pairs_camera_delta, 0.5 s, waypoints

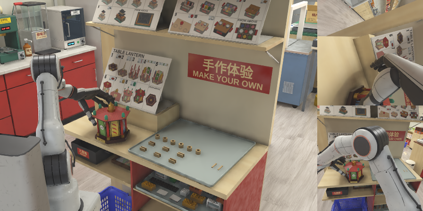R -301 47 1795, 61 76 20, 37 -50 78, 136, tips 21 -16 175, 30 147 178, 5 150 178, -17 150 173, -40 147 146. Base. Camera 831, 0 -92 -39

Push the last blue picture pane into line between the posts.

position x=+19 y=+9 z=+1 rotation rx=-0.1 ry=-0.2 rz=+0.1 grip=-1 thumb thumb_x=+0 thumb_y=+0 thumb_z=+0 index index_x=+0 index_y=+3 index_z=-1 middle middle_x=+0 middle_y=+0 middle_z=+0 ring ring_x=+0 ring_y=+0 ring_z=+0 little little_x=+0 little_y=+0 little_z=+1 | base forward=+0 left=+0 turn_left=+0.0
